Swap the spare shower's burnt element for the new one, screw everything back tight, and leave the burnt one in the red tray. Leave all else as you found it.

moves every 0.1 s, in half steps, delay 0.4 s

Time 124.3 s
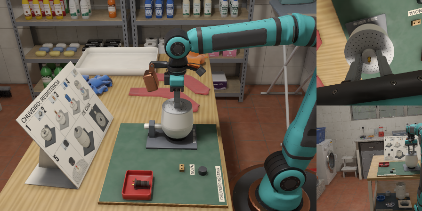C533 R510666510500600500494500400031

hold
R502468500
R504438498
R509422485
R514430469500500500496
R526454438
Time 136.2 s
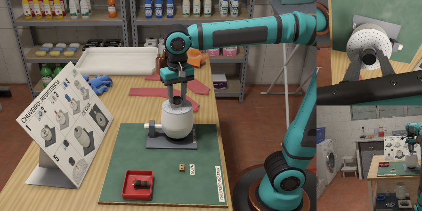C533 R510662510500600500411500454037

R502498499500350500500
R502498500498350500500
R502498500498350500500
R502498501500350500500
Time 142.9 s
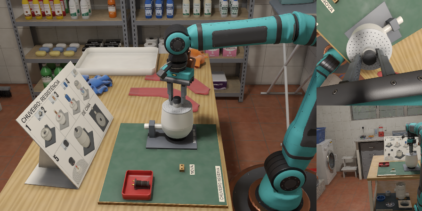C533 R510662510500600500406500534037

R503498499499350502500
R503498500500350500500
R501498502500350500500
R503498501500350500500
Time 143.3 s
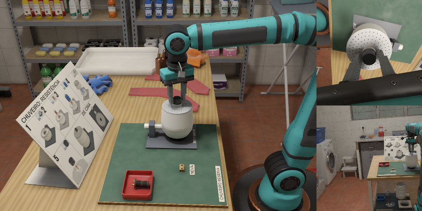C533 R510662510500600500411500454037

R502498499500350500500
R502498500500350500500
R502498500500350500500
R502498501500350500500
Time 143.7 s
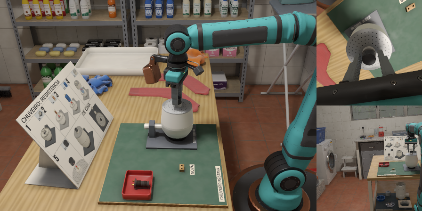C533 R510662510500600500474500403037

R502498501500350500500
R503498500500350500500
R502498499500350500500
R502498499499350498500
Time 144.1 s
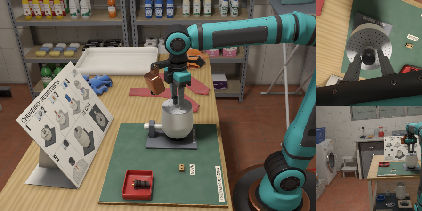C533 R510662510500600500555500416037

R500498500500350498500
R500498500500350500500
R502498501500350500500
R503498499500350500500
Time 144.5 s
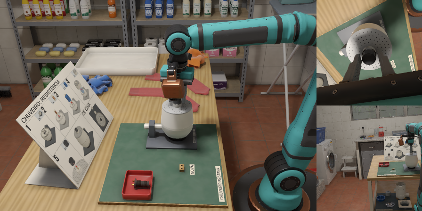C533 R510662510500600500599500485037

R503498500500376500500
R503498500500420500500
R503498501500462500500
hold
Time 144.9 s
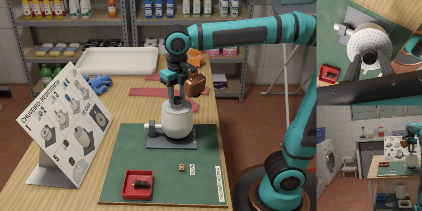C533 R510662510500600500578500563037

R502498499502498499463
hold
R502498499500500500500
hold
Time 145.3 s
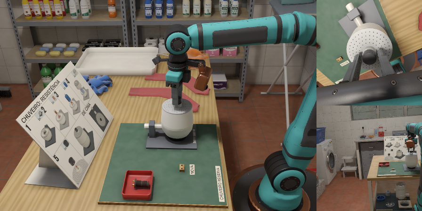C533 R510662510500600500533500594037

R502498499500508500500
R502498499500524500500
R502498499500556500500
R502498499500594500500
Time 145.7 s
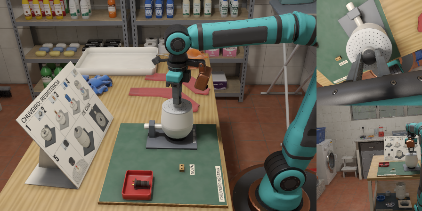C533 R510662510500600500532500595027

R502498499500624500500
R502498499500642500500
R501498499500648500500
R503498500500650500500
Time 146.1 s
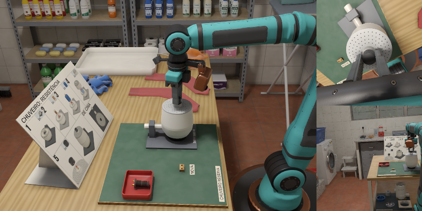C533 R510662510500600500542500591027

R502498501500650500500
R502498500500650500500
R502498500500650500500
R502498500500650500500
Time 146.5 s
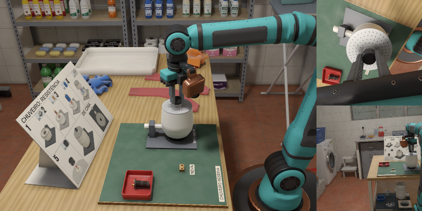C533 R510662510500600500592500540027

R502498499500650500500
R503498500500650500500
R503498500500650500500
R503498499500650500500
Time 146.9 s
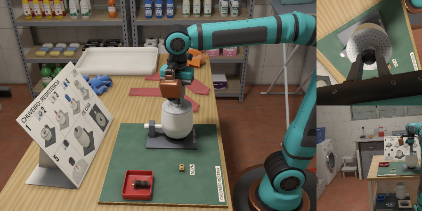C533 R510662510500600500591500458027

R503498499500650500500
R504498498500650500500
R504498500500650500500
R504498499500650500500
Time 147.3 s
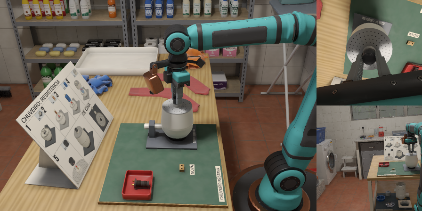C533 R510662510500600500530500405027

R503498498500650500500
R503496497500650500500
R502496497500650500500
R503496499500650500500
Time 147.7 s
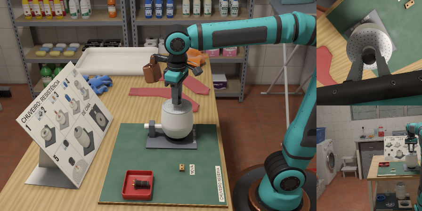C533 R510662510500600500450500414027

R502496498500650500500
R502496498500650500500
R502496498500626500500
R501496497500582500500
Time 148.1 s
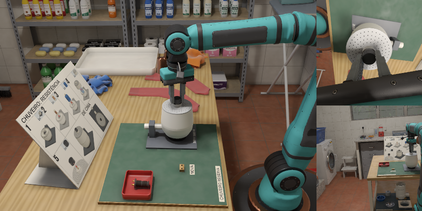C533 R510662510500600500402500480027

hold
hold
hold
R501496499
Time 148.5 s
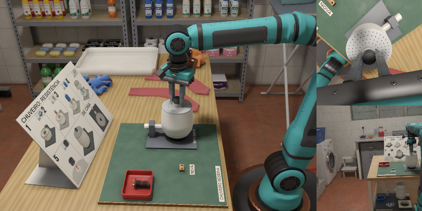C533 R510662510500600500418500557027

R501498499500500500500
hold
hold
hold
